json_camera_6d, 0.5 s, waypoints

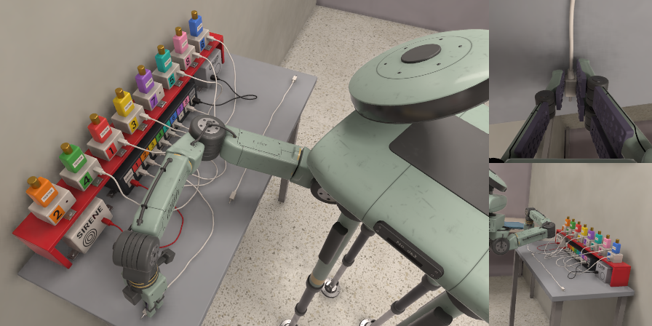R -225 337 838, -8 69 72, 82 46 -35, 13. Base. Camera 894, 0 -60 -80
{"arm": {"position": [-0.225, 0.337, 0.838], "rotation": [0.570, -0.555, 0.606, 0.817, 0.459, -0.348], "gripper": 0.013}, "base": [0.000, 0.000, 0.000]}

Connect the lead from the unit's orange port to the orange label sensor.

{"arm": {"position": [-0.233, 0.299, 0.805], "rotation": [0.722, -0.450, 0.526, 0.685, 0.572, -0.451], "gripper": 0.000}, "base": [0.000, 0.000, 0.000]}
